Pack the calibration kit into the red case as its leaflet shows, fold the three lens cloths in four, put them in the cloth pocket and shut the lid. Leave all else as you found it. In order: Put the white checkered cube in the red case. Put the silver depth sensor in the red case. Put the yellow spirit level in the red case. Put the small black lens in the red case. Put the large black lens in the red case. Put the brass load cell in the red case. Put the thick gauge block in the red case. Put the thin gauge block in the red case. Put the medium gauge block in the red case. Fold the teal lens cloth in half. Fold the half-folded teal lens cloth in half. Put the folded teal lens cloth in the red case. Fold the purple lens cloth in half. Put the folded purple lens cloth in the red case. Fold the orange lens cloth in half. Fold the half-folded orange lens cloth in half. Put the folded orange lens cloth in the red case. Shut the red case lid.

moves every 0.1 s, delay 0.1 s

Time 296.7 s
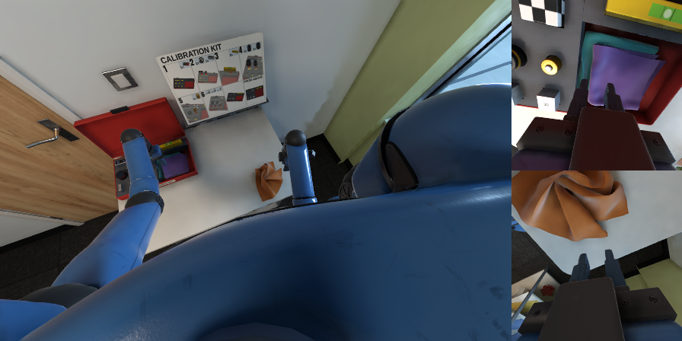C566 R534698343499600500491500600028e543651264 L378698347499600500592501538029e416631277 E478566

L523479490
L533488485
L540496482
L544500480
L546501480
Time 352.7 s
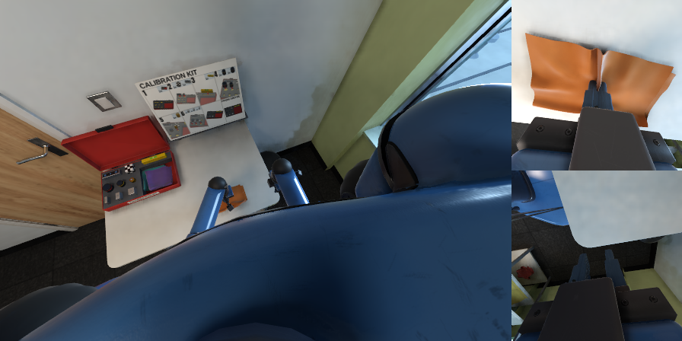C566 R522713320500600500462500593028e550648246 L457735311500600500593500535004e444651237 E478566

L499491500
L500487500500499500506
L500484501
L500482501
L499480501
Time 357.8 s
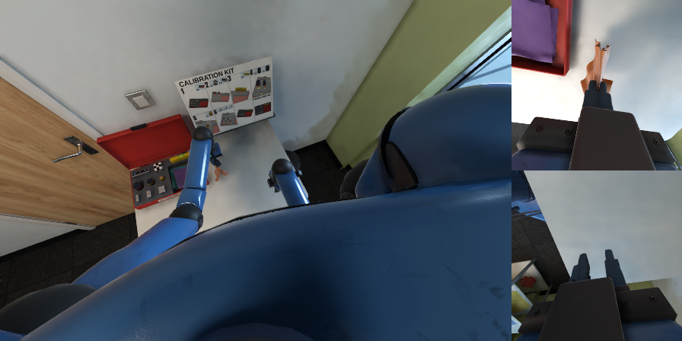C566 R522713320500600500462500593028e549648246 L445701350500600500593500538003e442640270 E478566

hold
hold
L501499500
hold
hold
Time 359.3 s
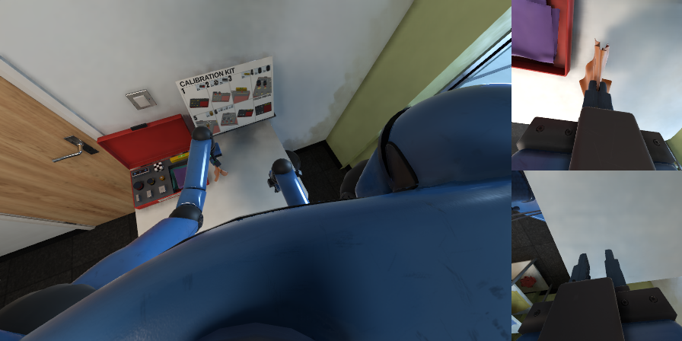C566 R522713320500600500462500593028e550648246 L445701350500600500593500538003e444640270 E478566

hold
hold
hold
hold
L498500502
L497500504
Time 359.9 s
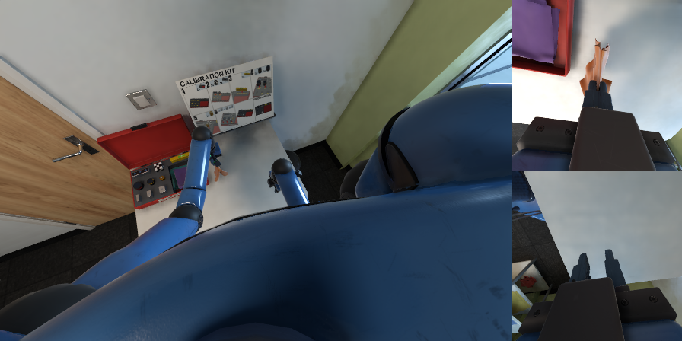C566 R522713320500600500462500593028e550648246 L445701350500600500593500538003e443640270 E478566

L495500505
L494500506
L494500507
L493500508
L490501509
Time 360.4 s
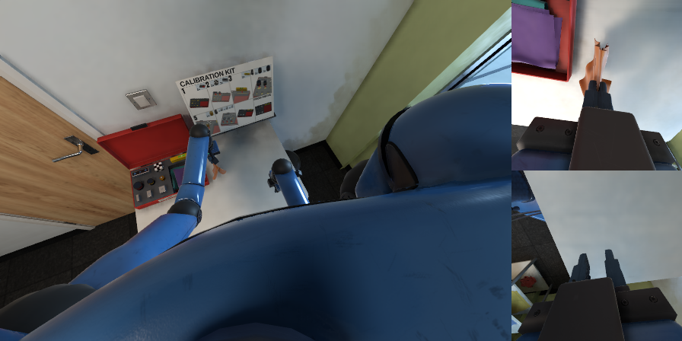C566 R522713320500600500462500593028e550648246 L442702354500600500593500538003e442638274 E478566

L489501509
L487501509
L484503507
L482504503
L481505499
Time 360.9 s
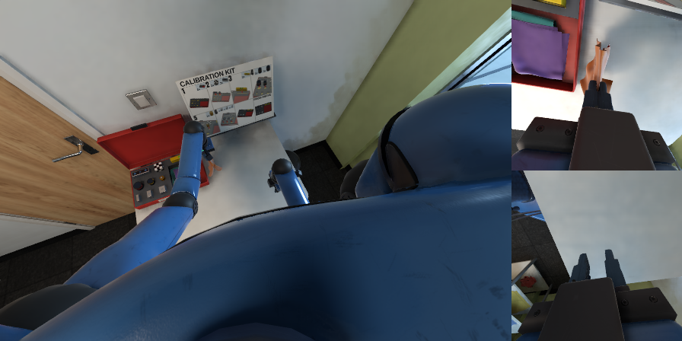C566 R522713320500600500462500593028e550648246 L434703358500600500593500538003e439635278 E478566

L481505495
L482505493
L482506492
L482507492
L482508493
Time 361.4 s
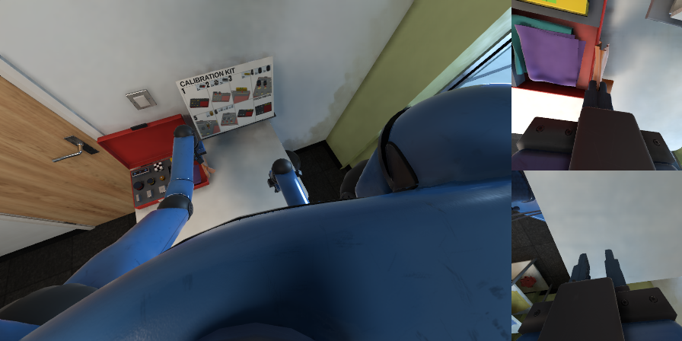C566 R522713320500600500462500593028e550648246 L424707354500600500593500538003e435636276 E478566

L483508493
L483509493
L483510493
L483510493
L484510493
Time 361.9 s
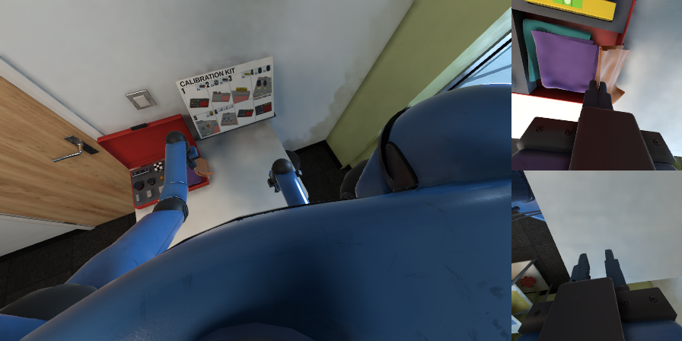C566 R522713320500600500462500593028e550648246 L415711351500600500593500538003e432637275 E478566

L483510493
L483509493
L483509493
L483509493
L484508493
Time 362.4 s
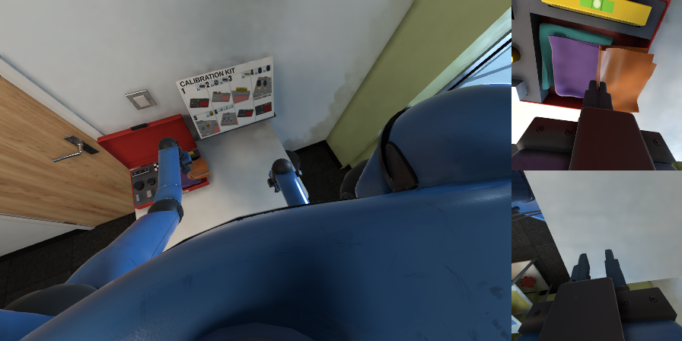C566 R522713320500600500462500593028e550648246 L405718347500600500593500538003e428637273 E478566

L485508494
L487508495
L489508495
L490507496
L491507497
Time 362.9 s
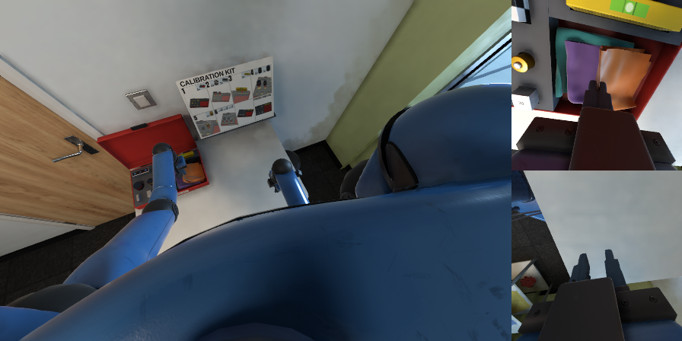C566 R522713320500600500462500593028e550648246 L398722344500600500593500538004e424636274 E478566

L493506497
L494506497
L495505498
L496504499
L498502499
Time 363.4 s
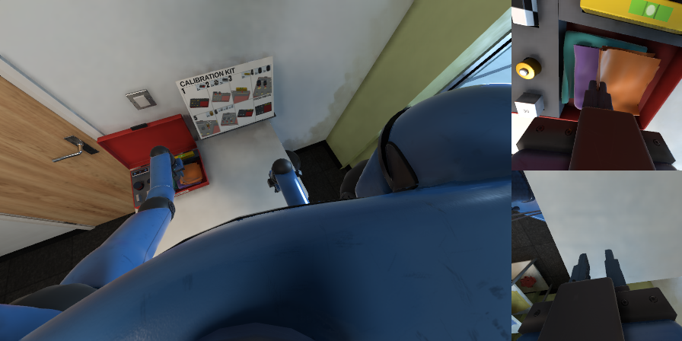C566 R522713320500600500462500593028e550648246 L394725343500600500593500538004e422634275 E478566

hold
hold
L500500499500500500525
hold
hold
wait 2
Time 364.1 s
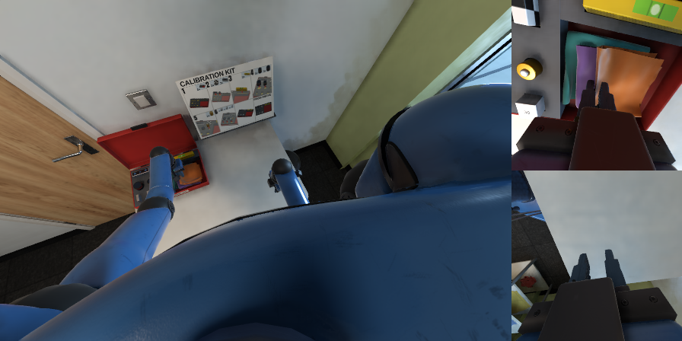C566 R522713320500600500462500593028e550648246 L394726343500600500593500538025e422634275 E478566

hold
hold
hold
L499496500
L496493499
L495491497
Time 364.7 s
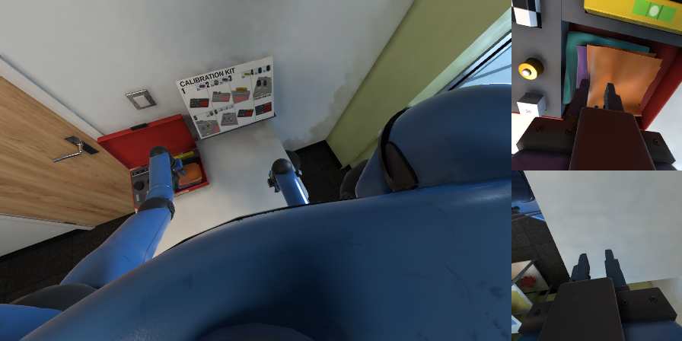C566 R522713320500600500462500593028e550648246 L393724343500600500593500538029e422635274 E478566

L495489497
L496486498
L497483499
L499481499
L499479500
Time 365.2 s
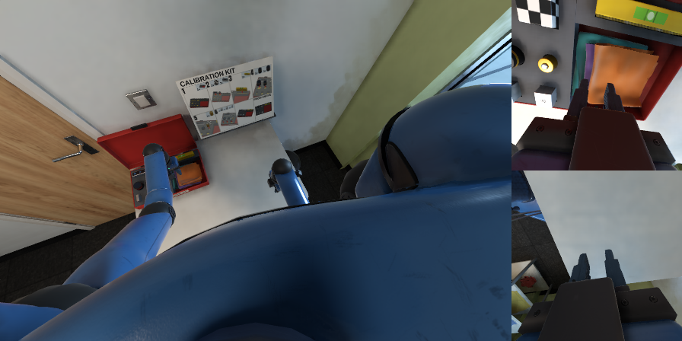C566 R522713320500600500462500593028e550648246 L392716342500600501593500538029e423637270 E478566

L498477501
L497476501500501500500
L496480502501506502500
L496485502503511504500
L495487503504513506500
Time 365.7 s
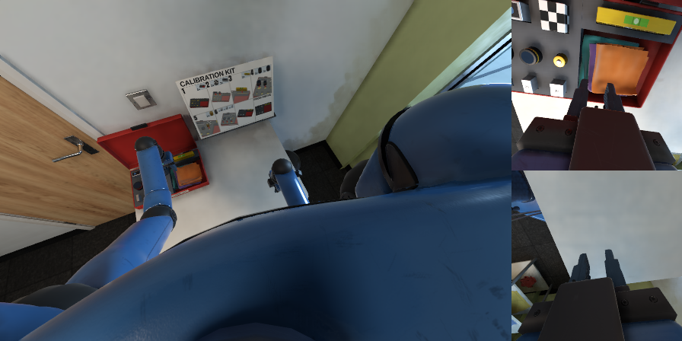C566 R522713320500600500462500593028e550648246 L390705342498600502595501532029e424638269 E478566

L494486504505514507500
L493484504505515506500
L492483504505515506500
L492483504505515507500
L492483505505515507500
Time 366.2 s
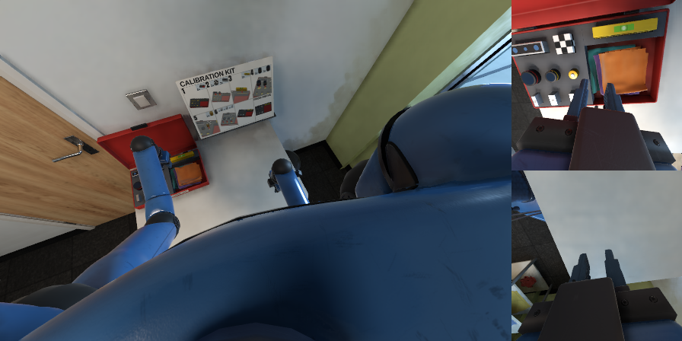C566 R522713320500600500462500593028e550648246 L386696345487598515599513502029e426642263 E478566

L492482505505515506500
L493483505504515506500
L493483505504515506500
L493483505505514506500
L493483506506514506500
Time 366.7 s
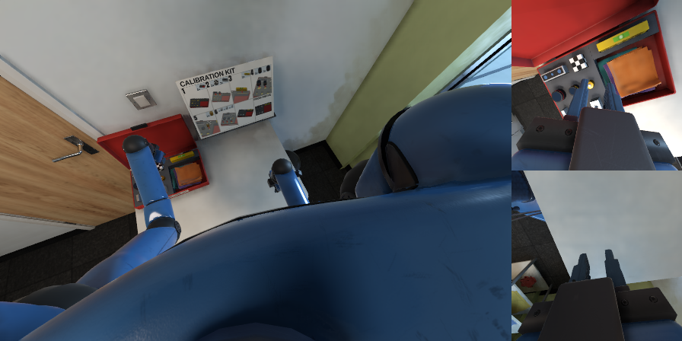C566 R522713320500600500462500593028e550648246 L382686348482594528594525476029e427643260 E478566

L492484507505515507500
L493486507505515507500
L493487508505515506500
L493487508505515506500
L493487510505514507500
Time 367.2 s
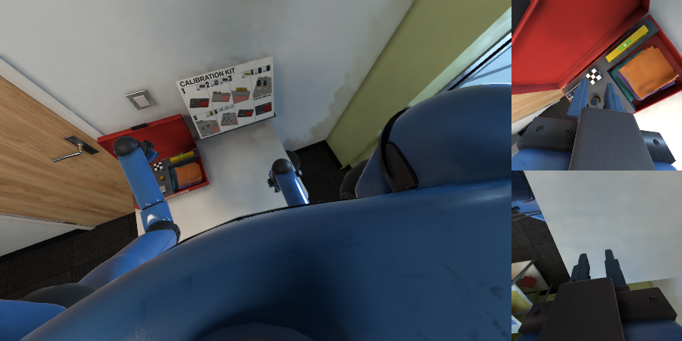C566 R522713320500600500462500593028e550648246 L378678352481588543579540454029e426644258 E478566

L490486513504513508500
L487483518504513510500
L486485520504512511500
L487488520503511510500
L488491520503510510500
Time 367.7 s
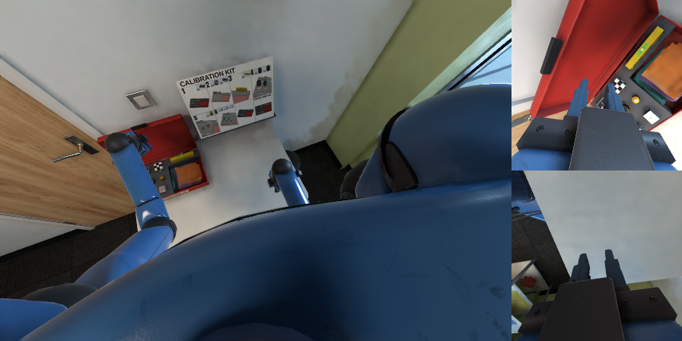C566 R522713320500600500462500593028e550648246 L371671361477581554558556440029e423641262 E478566

L488493519503509509500
L490493518503508508500
L491494516502508508500
L492495515502507507500
L492495514502506506500
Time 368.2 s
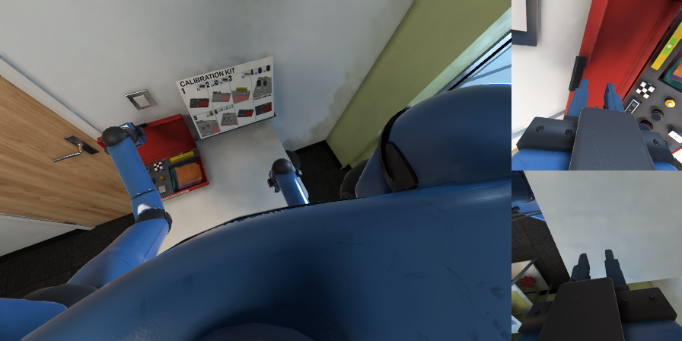C566 R522713320500600500462500593028e550648246 L366668370474575560540565436029e420639266 E478566

L493495512502506505500
L495496510502505505500
L496497508501504504500
L496497506501503503500
L498499503
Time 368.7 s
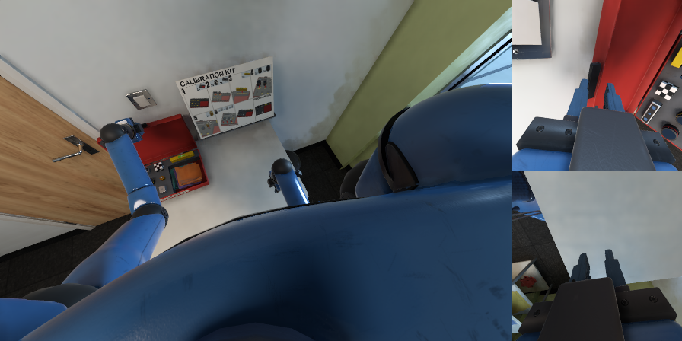C566 R522713320500600500462500593028e550648246 L363666376474571565527570434029e418636270 E478566

hold
L500499500
hold
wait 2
L500502503500500500512
L500505505
